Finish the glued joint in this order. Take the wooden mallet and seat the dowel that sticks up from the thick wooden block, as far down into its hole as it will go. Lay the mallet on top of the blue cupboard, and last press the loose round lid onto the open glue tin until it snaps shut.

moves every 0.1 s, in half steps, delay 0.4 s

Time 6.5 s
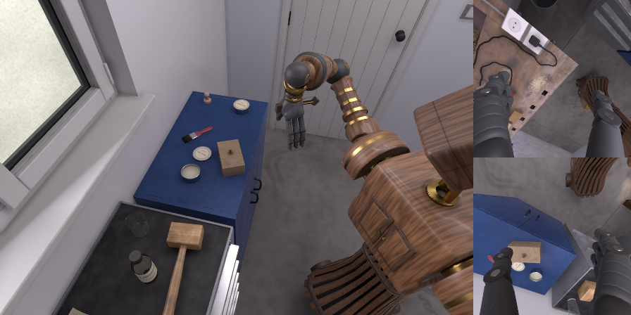C549 R545680437500600500531500405126t500425645i523574647m500574647r477574647e598658495 L581680157500600500469500595126t500576645i523426647m500426647r477426647e632635224

hold
R500496500 L500496500
R500490500e500490500 L500490500e500490500
R502482500e494488501 L502482500e502480500
R500472500e496478501 L502472500e502472500
R500464502e498468500 L500464502e500464500
R500456500e506452499 L500456502e498460500
R500450500e515434495 L500450500e496458501
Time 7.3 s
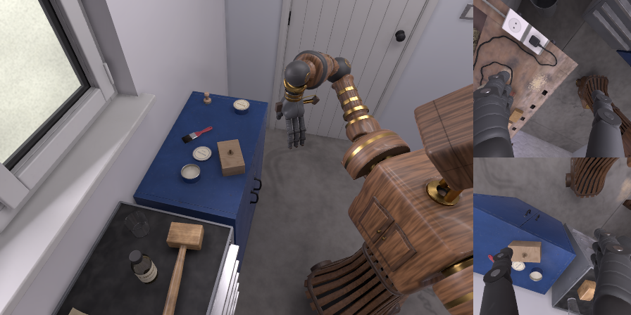C549 R545679437500600500531500405126t500425645i523574647m500574647r477574647e598656494 L581679156500600500469500595126t500576645i523426647m500426647r477426647e631634224

R502450500e515434495 L502450500e496458501
R502456498e505452497 L502456500e498460500
R500458500e504454499 L500456500e498460500
R500460500e500462500 L498460500e500460500
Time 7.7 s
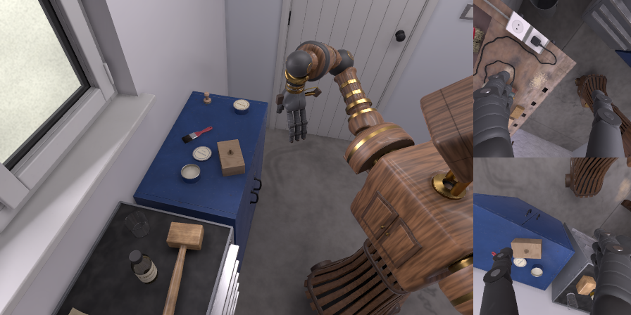C549 R545670437500600500531500405126t500425645i523574647m500574647r477574647e599648494 L581670157500600500469500595126t500576645i523426647m500426647r477426647e631627225

R500460500e496464501 L500462500e502460500
R500458500e498462500 L502460500e502458500
R500456500e500458500 L502456500e500458500
R502456500e502456500 L502456500e500458500
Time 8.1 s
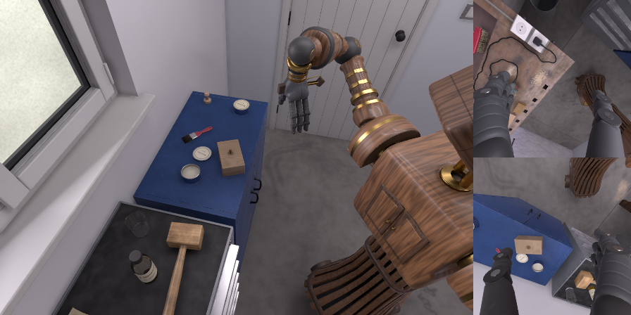C549 R545661437500600500531500405126t500425645i523574647m500574647r477574647e601635493 L581661157500600500469500595126t500576645i523426647m500426647r477426647e631618225

R500456500e504454499 L500456500e498458500
R500460500e498462500 L500458500e500458500
R500460500e498464500 L500458500e500458500
R500458502e500458500 L500458502e500458500
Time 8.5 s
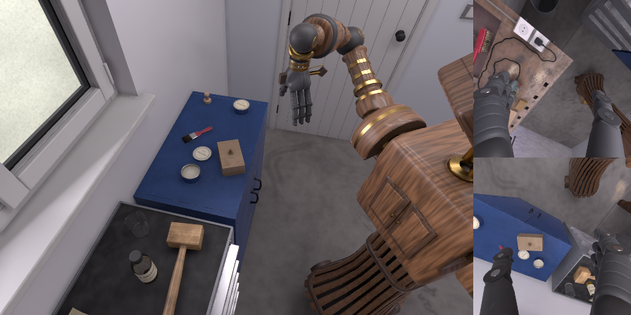C549 R545650437500600500531500405126t500425645i523574647m500574647r477574647e601626494 L581651157500600500469500595126t500576645i523426647m500426647r477426647e631608225

R500460502e498462500 L500460502e502460500
R502460500e500462500 L502460500e500460500
R502460500e500460500 L502460500e500460500
R500460500e500462500 L500460500e500460500
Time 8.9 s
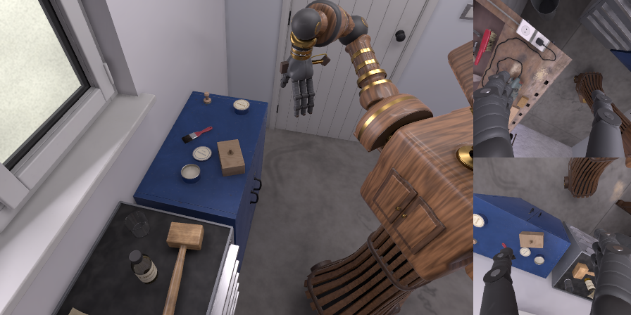C549 R545641437500600500531500405126t500425645i523574647m500574647r477574647e601617493 L581641157500600500469500595126t500576645i523426647m500426647r477426647e631599225

R500460500e500458500 L500460500e500460500
R500458500e502458500 L500458500e500460500
R500460500e496464501 L500460500e500460500
R500460500e496464501 L500460500e500458500
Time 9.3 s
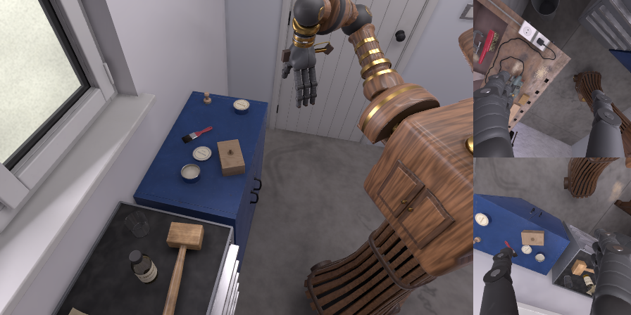C549 R545633437500600500531500405126t500425645i523574647m500574647r477574647e601608493 L581633157500600500469500595126t500576645i523426647m500426647r477426647e631590225

R500460500e496464501 L500460500e502458500
R502464500e491474504 L500464500e504458499
R502470500e479494508 L502472500e508462498
R500480500e485496505 L502480502e506474499
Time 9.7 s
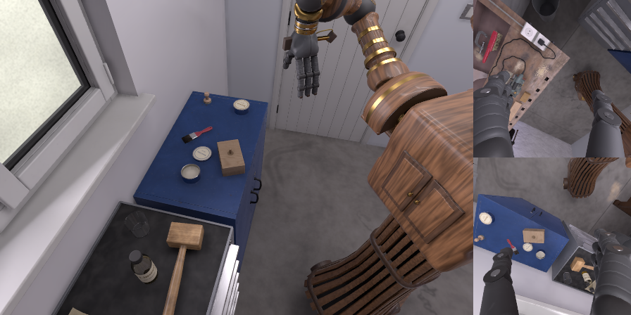C549 R545623437500600500531500405126t500425645i523574647m500574647r477574647e601599494 L581623157500600500469500595126t500576645i523426647m500426647r477426647e631581225

R500490502e498492500 L500488502e502488500
R500496502e504494499
hold
hold
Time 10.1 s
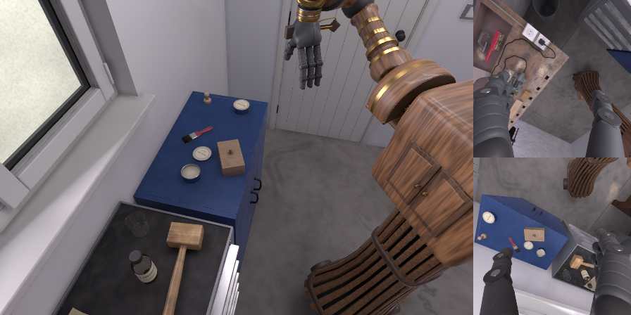C549 R545616437500600500531500405126t500425645i523574647m500574647r477574647e598594494 L581617156500600500469500595126t500576645i523426647m500426647r477426647e631572224

R480508492492500500500t500504500i500496500m500496500r500496500 L500498500
R454518483482500500500t500512500i500488500m500488500r500488500
R430532476474500501500
R412542471467502501500t500510499i500490499m500490499r500490499
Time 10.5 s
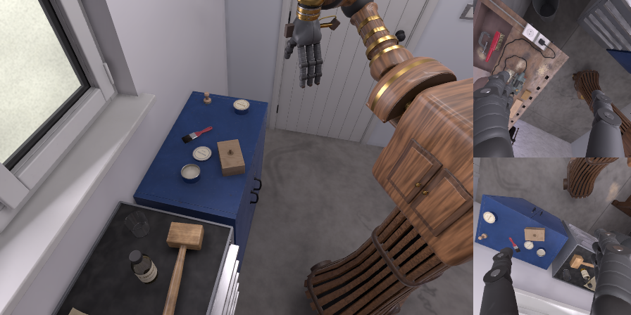C549 R545615437500600500531500405126t500425645i523574647m500574647r477574647e598593495 L581615157500600500469500595126t500576645i523426647m500426647r477426647e632570224

R408548472465504501500t500507499i500490499m500490499r500490499
R411552474468506503500t500506500i500489500m500489500r500489500
R415558475468506505500t500506500i500488500m500488500r500488500
R418560480469508506500t500507500i500487500m500487500r500487500
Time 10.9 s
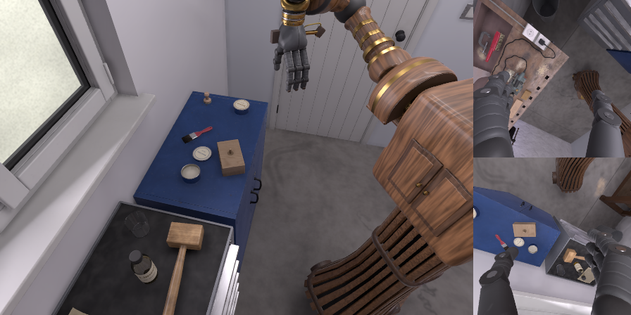C549 R536619433500599488531488406111t500434646i523563647m500563647r477563647e592597495 L581615156500600500469500595126t500576645i523426647m500426647r477426647e632570224

R418566480467510507500t500508500i500488500m500488500r500488500e468568494
R418572480469510506500t500509499i500488500m500488500r500488500e487538499
R425578481469512508500t500509499i500488500m500488500r500488500e485544495
R433580481467512509500t500510500i500495500m500495500r500495500e494536499
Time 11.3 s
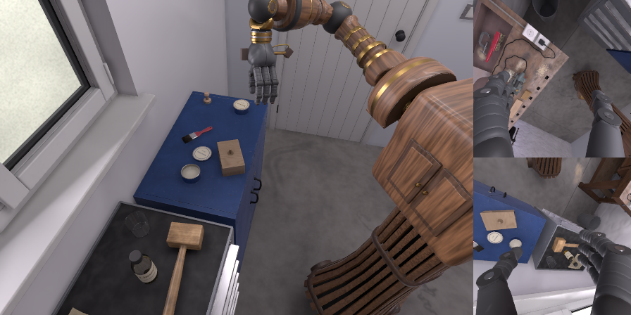C549 R514633426498592460527462411089t500442645i523549647m500549647r477549647e584605494 L581615157500600500469500595126t500576645i523426647m500426647r477426647e632570224

R442578485467514509500t500511500i500495500m500495500r500495500e498526498
R448574486469516510500t500511500e499558494
R454576485470516512500t500512500
R458578484470518512500t500505500i500496500m500496500r500496500
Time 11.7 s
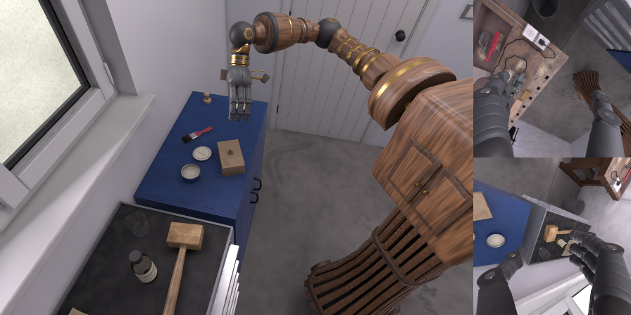C549 R497650422490579439522442421065t500451645i523535647m500535647r477535647e579618493 L580616157500600500469500595126t500576645i523426647m500426647r477426647e632570224

R462578485470520512500t500501500i500499500m500499500r500499500
R468574484472520512500t500504500i500498500m500498500r500498500
R472568485474522512500t500514497i500494499m500494499r500494499
R479564486474524512500t500501500i500500499m500500499r500500499
